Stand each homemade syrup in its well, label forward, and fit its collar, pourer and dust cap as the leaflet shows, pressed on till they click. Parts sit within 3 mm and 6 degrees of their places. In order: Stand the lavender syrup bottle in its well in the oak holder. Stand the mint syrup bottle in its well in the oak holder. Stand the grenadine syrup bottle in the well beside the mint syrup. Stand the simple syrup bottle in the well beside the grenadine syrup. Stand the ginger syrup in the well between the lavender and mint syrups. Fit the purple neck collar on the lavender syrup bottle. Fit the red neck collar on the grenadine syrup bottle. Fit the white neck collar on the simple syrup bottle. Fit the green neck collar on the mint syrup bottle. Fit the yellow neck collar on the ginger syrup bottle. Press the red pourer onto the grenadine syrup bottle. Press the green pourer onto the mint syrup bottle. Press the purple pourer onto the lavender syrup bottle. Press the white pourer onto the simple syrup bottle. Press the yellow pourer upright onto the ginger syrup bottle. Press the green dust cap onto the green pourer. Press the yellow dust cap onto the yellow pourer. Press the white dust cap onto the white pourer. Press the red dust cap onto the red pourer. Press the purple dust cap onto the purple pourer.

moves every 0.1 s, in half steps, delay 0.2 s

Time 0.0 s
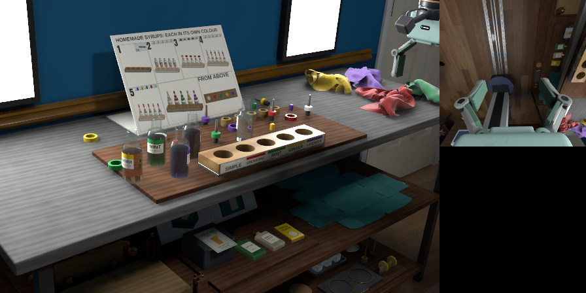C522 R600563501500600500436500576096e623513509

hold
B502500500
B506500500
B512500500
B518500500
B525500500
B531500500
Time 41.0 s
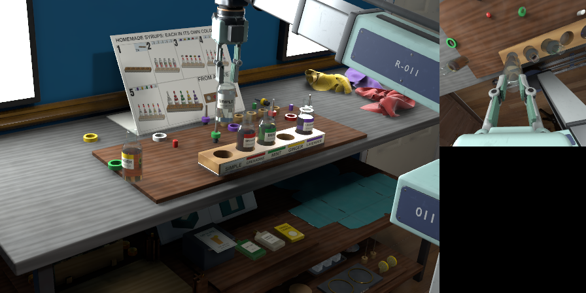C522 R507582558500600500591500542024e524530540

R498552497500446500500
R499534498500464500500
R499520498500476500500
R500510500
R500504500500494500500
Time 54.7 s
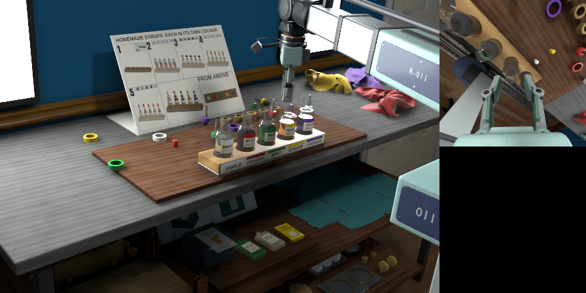C522 R548599594500600500510500600048e559545570

R403584592500562500500
R403598592500566500500
R407604590500564500500
R413604585500562500500
R427592570501554502500
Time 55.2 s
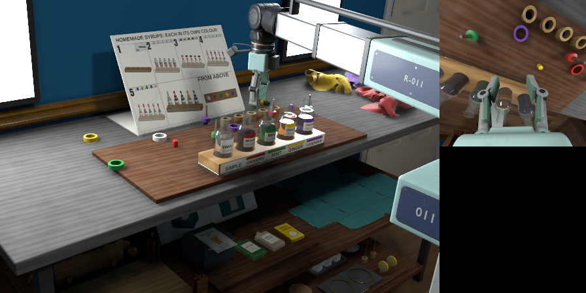C522 R530611611500600500549500587054e543553587

R446576551501542502500
R468556532501528502500
R482538517500518500500
R491524508500512500500
hold
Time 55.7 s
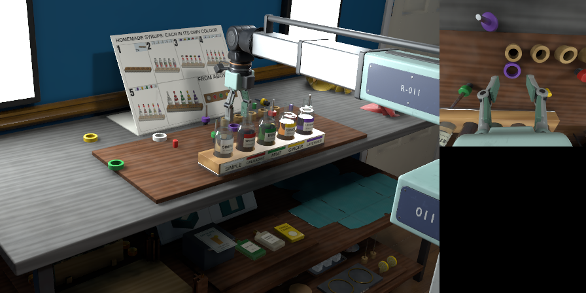C522 R518628623500600500574500567054e530568601

hold
hold
hold
R500512500
R500524500
R498532501
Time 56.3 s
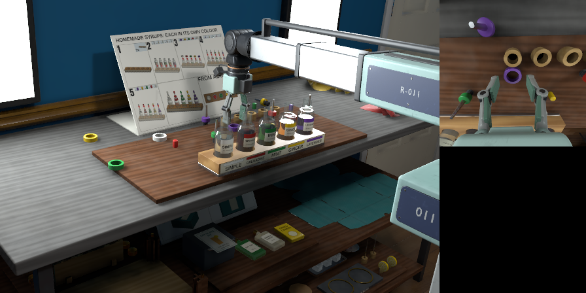C522 R517630624500600500577500564054e529571602

R498528501
R500518500
R500510500
hold
R500502500500500500460
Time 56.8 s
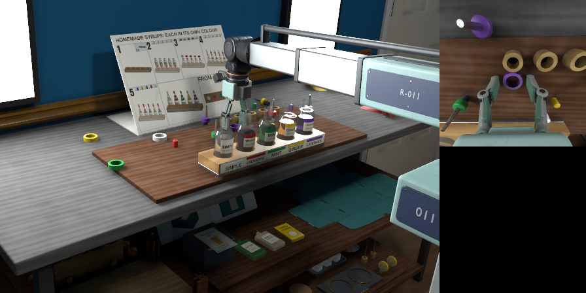C522 R517635624500600500577500564054e528575602

R500500500500500500460
R500500500500500500460
R500500500500500500460
R500498500
R502488499
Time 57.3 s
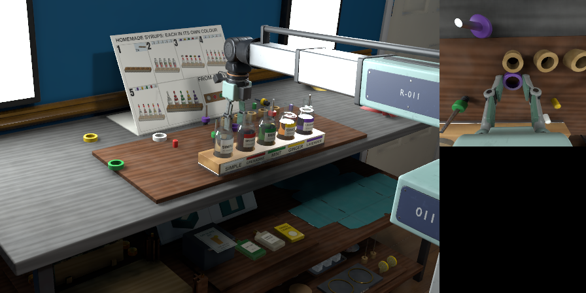C522 R517635624500600500577500564037e529576602

R505474497
R517454493
R530442488
R537446484
R537458484
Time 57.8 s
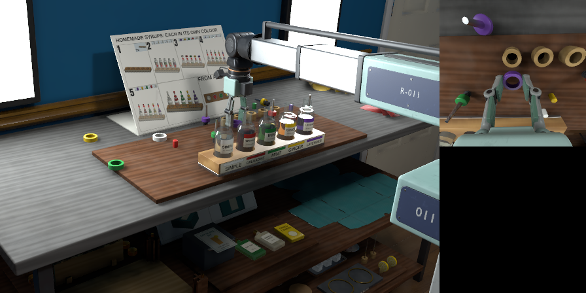C522 R518631623500600500577500564037e529573602

R526476490
R513490495
hold
hold
hold
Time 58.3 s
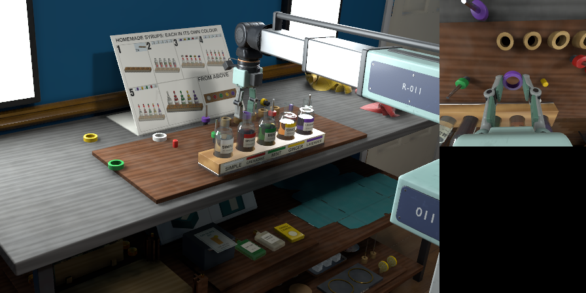C522 R524624621500600500577500564037e535566599

R510492497
R523480492
R547458482
R569440472
R589422463
R605414458
R612408454
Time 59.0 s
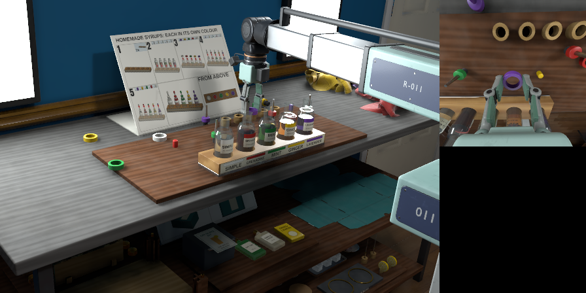C522 R530618619500600500577500564037e540561596

R614412453
R610422455
R602438460
R581464468
R558486476
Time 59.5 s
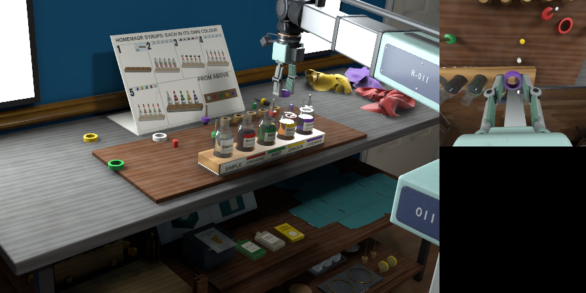C522 R551601610500600500577500564037e561546587

R533504486
R519512494
R508512498
hold
hold
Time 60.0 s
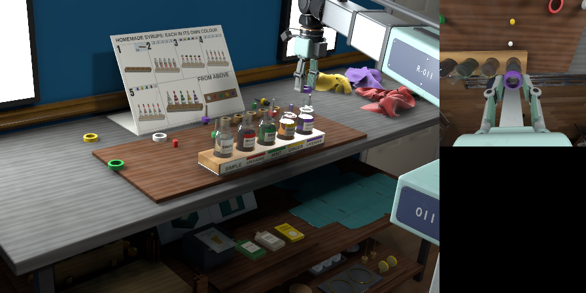C522 R563597605500600500577500564037e571542582

hold
hold
R507508492
R513516483
R513522483
R507524489
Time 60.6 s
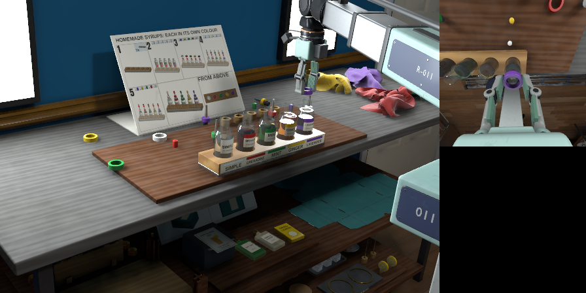C522 R564598605500600500577500564037e571543581

R502528496
R500534500
R500536500
R500536500
R500532500
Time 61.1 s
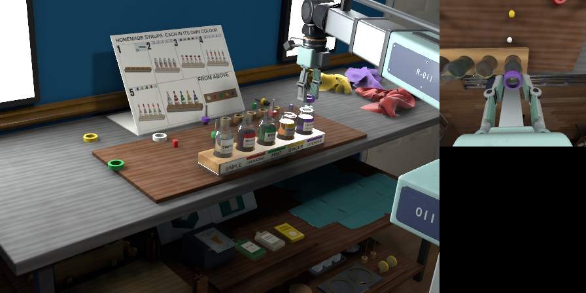C522 R565604603500600500577500564037e573548579

R500526500
R500520500
R500514500
hold
hold
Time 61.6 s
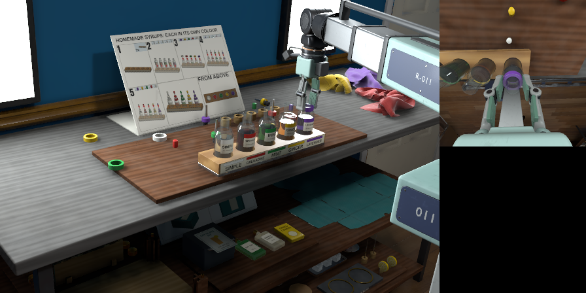C522 R565609603500600500577500564037e573553579

R500506500
R500504500500500500516
R500502500
hold
hold
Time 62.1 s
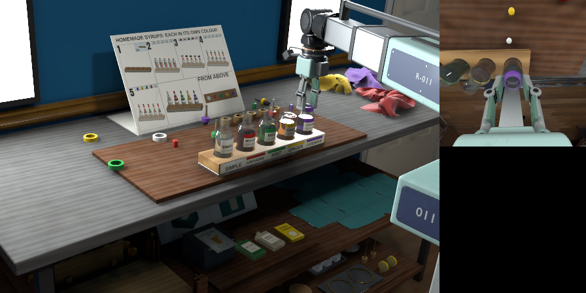C522 R565609603500600500577500564037e573553579

hold
hold
R500498500
R500486500
R501470502
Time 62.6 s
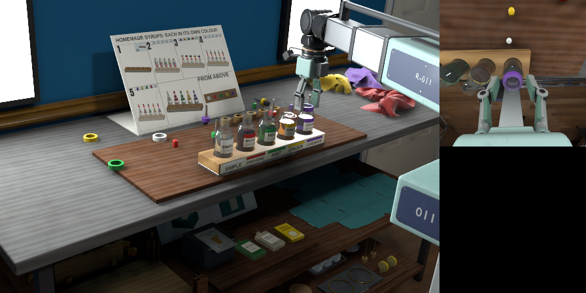C522 R565610603500600500577500564054e573553579

R500444507500498500500
R499428519500496500500
R498438545500494500500
R498464573500492500500
R496508601500492500500
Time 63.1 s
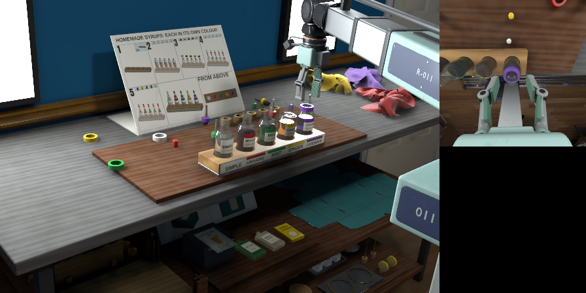C522 R565601604500600500576500565054e573547580

R495542620500492500500
R495570628500490500500
R495584628500490500500
R495590625500490500500
R496592622502490499500
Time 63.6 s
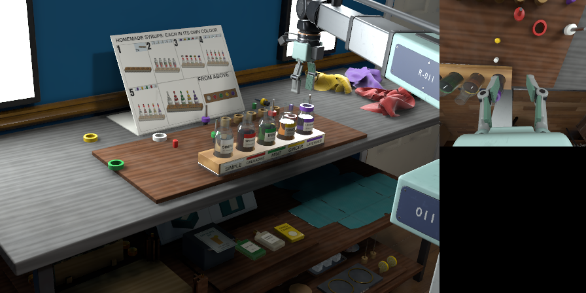C522 R564605625500600500572500570054e571548599

R495590611502492499500
R496584597502492499500
R497568571
R497552548501496502500
R499536526
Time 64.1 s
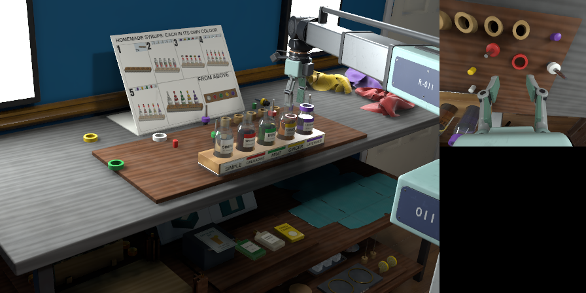C522 R564623648500600500567500574054e570564623

R499526514
hold
hold
hold
hold
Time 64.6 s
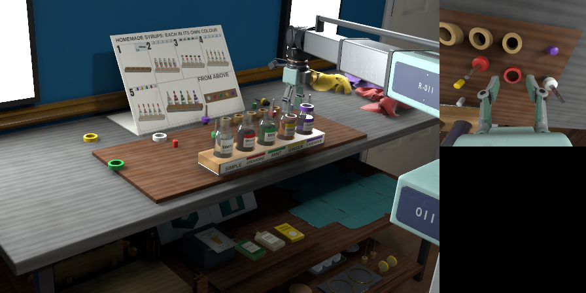C522 R563630653500600500566500575054e569571629

R500514500
R497526499
R497532499
R498528501
hold
hold
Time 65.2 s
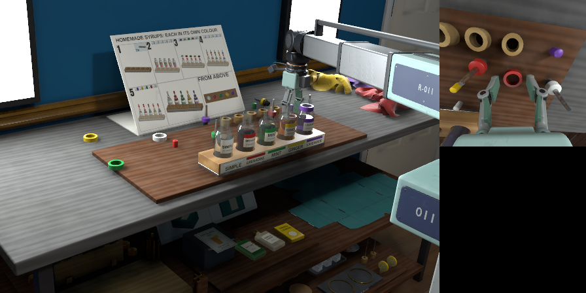C522 R563633653500600500566500575054e569574629

hold
R500502500500498500460
R500502500500500500460
R500500500500500500460
R500500500500500500460
R499500498500500500462
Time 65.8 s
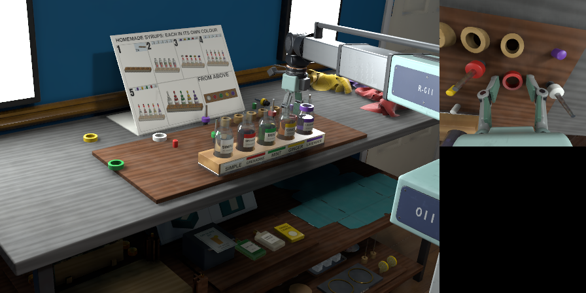C522 R563635653500600500566500575052e569576629

hold
R500498500
R500488500
R500474500
R500456500
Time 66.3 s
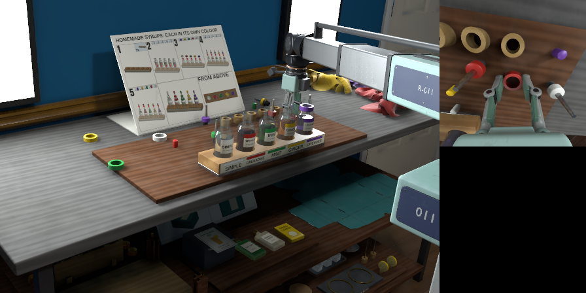C522 R563635653500600500566500575038e569576629

R500442500
R500444500
R500458500
R500478500
R500490500
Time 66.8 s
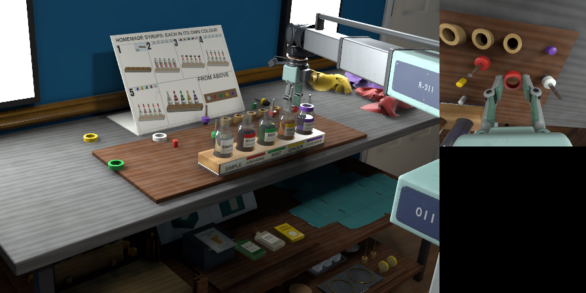C522 R563627653500600500566500575038e569568629

hold
R500498500
hold
hold
R493494488
R485488470
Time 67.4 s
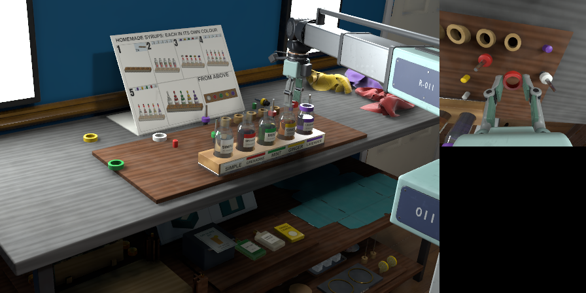C522 R563624653500600500566500575038e569566629

R467474438
R453462410
R441452384
R434448369
R431446364
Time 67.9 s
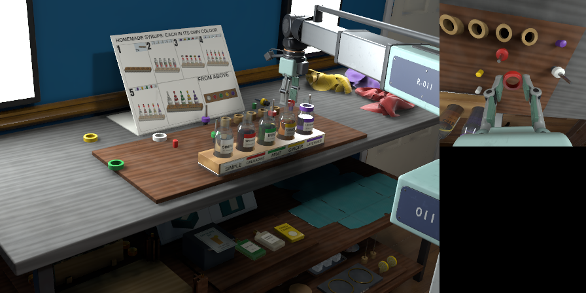C522 R558619643500600500566500575038e566563621

R429444363
R429442361
R428444362
R428442362
R428444362
